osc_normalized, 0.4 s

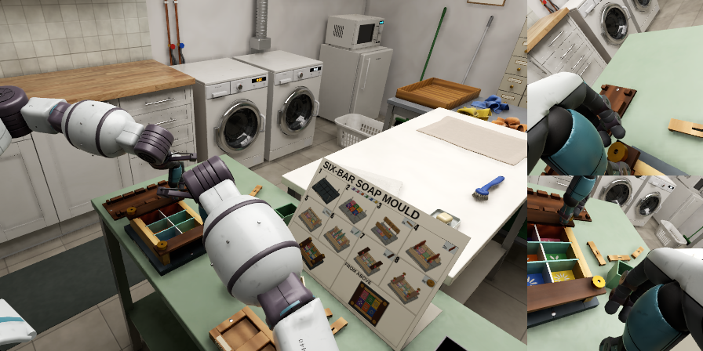R 642 -172 135, 0 0 -100, 89 46 0, 30, tips 21 32 154, 34 83 155, 9 83 154. L 753 92 92, 0 0 -100, -79 -62 0, 30, tips 21 -32 153, 34 -83 154, 9 -83 154. Base. Camera 116 -646 728, 72 46 -52, 56 -83 4

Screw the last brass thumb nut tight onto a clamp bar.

[0.000, 0.000, 0.000, 0.000, 0.000, 0.000, 0.49, 0.000, 0.000, 0.000, 0.000, 0.000, 0.000, 0.000, 0.000, 0.000, 0.172, -0.035, 0.003, 0.000, 0.000, 0.000, 0.29, 0.001, 0.036, 0.001, 0.000, -0.037, 0.000, 0.000, -0.037, 0.000, 0.000, 0.000, 0.000]
